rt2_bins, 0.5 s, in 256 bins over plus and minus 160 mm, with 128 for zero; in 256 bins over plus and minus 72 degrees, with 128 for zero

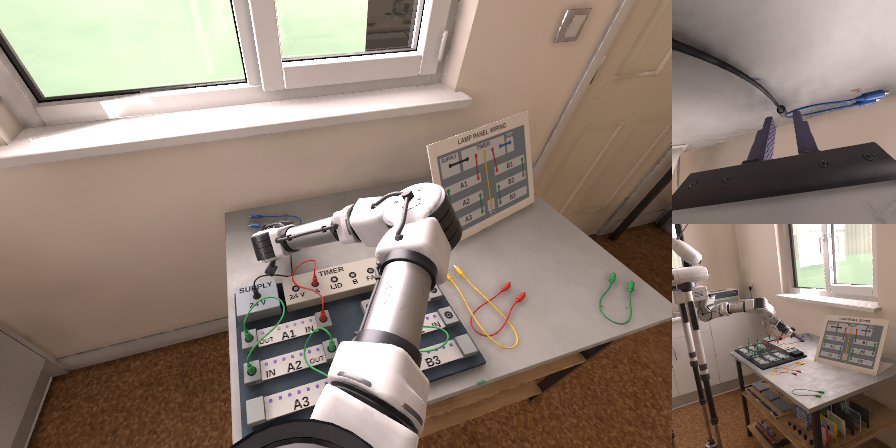R 883 -79 26, 71 -32 -62, 42 91 1, 26. Base. Camera 249 -23 659, 70 -20 -69, -28 -96 0

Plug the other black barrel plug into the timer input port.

0 130 127 119 128 128 128 196 128 128 128
